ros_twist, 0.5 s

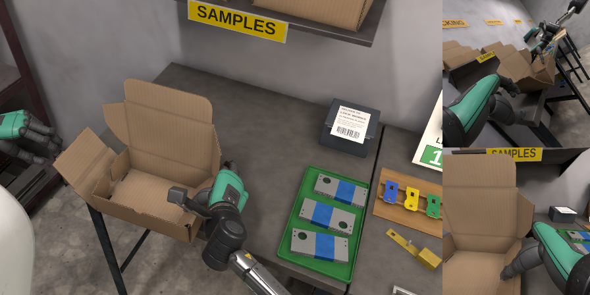R 536 -1 911, 32 61 -73, 94 -15 29, 96, tips 18 -8 123, 20 100 126, 4 106 125, -13 107 122, -28 104 102. L 455 334 927, 30 -51 -81, -42 69 -59, 36, tips 15 -21 125, 23 -73 125, 6 -72 125, -10 -40 66, -21 -39 60. Base. Camera 80 -227 1549, 64 27 -71, 42 -91 3

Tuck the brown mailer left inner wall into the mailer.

right_twist: {linear: {x: 0.000, y: 0.000, z: 0.000}, angular: {x: 0.00, y: 0.00, z: 0.00}}
right_gripper: {position: 0.096}
right_thumb: {thumb_x: -0.002, thumb_y: 0.000, thumb_z: -0.002}
right_index: {index_x: 0.001, index_y: 0.000, index_z: -0.001}
right_middle: {middle_x: 0.000, middle_y: 0.000, middle_z: 0.000}
right_ring: {ring_x: 0.000, ring_y: 0.000, ring_z: 0.000}
right_little: {little_x: 0.000, little_y: 0.000, little_z: 0.000}
left_twist: {linear: {x: 0.003, y: -0.055, z: 0.022}, angular: {x: 0.00, y: 0.00, z: -0.07}}
left_gripper: {position: 0.036}
left_thumb: {thumb_x: 0.000, thumb_y: 0.000, thumb_z: 0.000}
left_index: {index_x: 0.000, index_y: 0.000, index_z: 0.000}
left_middle: {middle_x: 0.000, middle_y: 0.000, middle_z: 0.000}
left_ring: {ring_x: 0.000, ring_y: 0.000, ring_z: 0.000}
left_little: {little_x: 0.000, little_y: 0.000, little_z: 0.000}
cmd_vel: {linear: {x: 0.000, y: 0.000}, angular: {z: 0.000}}
